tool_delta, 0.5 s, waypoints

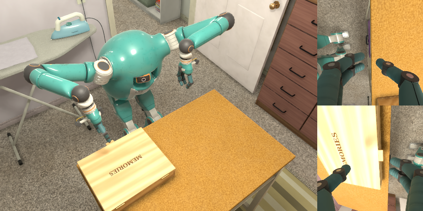R -247 983 715, 29 94 -17, -50 30 82, 78, tips 0 -48 146, 12 47 146, -12 47 147. L 143 992 1052, 5 100 -8, 52 -10 -85, 22, tips 0 20 145, 12 -19 147, -12 -19 147. Base. Camera 1136, 0 74 67, 100 0 0

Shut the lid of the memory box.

done
